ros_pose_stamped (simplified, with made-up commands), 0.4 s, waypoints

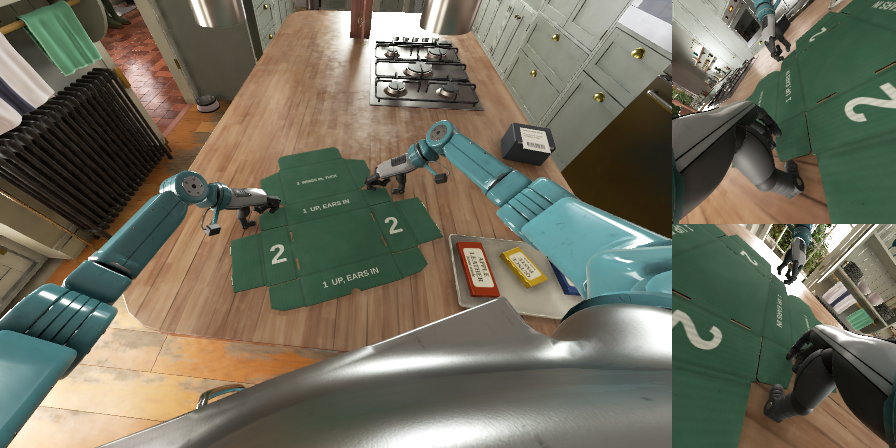R 535 -313 928, 3 8 -100, 41 91 8, 29, tips 16 17 107, 16 76 108, 6 44 75. L 547 45 927, 3 -8 -100, -34 94 -9, 29, tips 16 -17 107, 16 -77 107, 6 -44 74. Base. Head -18 55. Camera 102 -22 1475, 55 -18 -82, -31 -95 0
right_pose: {position: {x: 0.5346, y: -0.3135, z: 0.9276}, orientation: {x: 0.208, y: 0.977, z: 0.042, w: 0.008}}
right_gripper: {position: 0.0285}
right_thumb: {thumb_x: 0.0157, thumb_y: 0.0167, thumb_z: 0.1069}
right_index: {index_x: 0.0161, index_y: 0.0764, index_z: 0.1078}
right_middle: {middle_x: 0.0062, middle_y: 0.0439, middle_z: 0.0747}
left_pose: {position: {x: 0.5465, y: 0.0453, z: 0.9268}, orientation: {x: -0.172, y: 0.984, z: -0.044, w: 0.007}}
left_gripper: {position: 0.0286}
left_thumb: {thumb_x: 0.0157, thumb_y: -0.0167, thumb_z: 0.1069}
left_index: {index_x: 0.0162, index_y: -0.0766, index_z: 0.1074}
left_middle: {middle_x: 0.0062, middle_y: -0.0438, middle_z: 0.0745}
base: {forward: 0.0000, left: 0.0000, turn_left: 0.000}
head: {pan: -0.316, tilt: 0.959}

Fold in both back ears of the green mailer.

right_pose: {position: {x: 0.5352, y: -0.3141, z: 0.9232}, orientation: {x: 0.208, y: 0.977, z: 0.041, w: 0.008}}
right_gripper: {position: 0.0287}
right_thumb: {thumb_x: 0.0156, thumb_y: 0.0165, thumb_z: 0.1068}
right_index: {index_x: 0.0161, index_y: 0.0766, index_z: 0.1079}
right_middle: {middle_x: 0.0062, middle_y: 0.0440, middle_z: 0.0748}
left_pose: {position: {x: 0.5468, y: 0.0453, z: 0.9229}, orientation: {x: -0.172, y: 0.984, z: -0.043, w: 0.007}}
left_gripper: {position: 0.0287}
left_thumb: {thumb_x: 0.0156, thumb_y: -0.0165, thumb_z: 0.1068}
left_index: {index_x: 0.0161, index_y: -0.0766, index_z: 0.1079}
left_middle: {middle_x: 0.0062, middle_y: -0.0439, middle_z: 0.0748}
base: {forward: -0.0001, left: 0.0000, turn_left: 0.000}
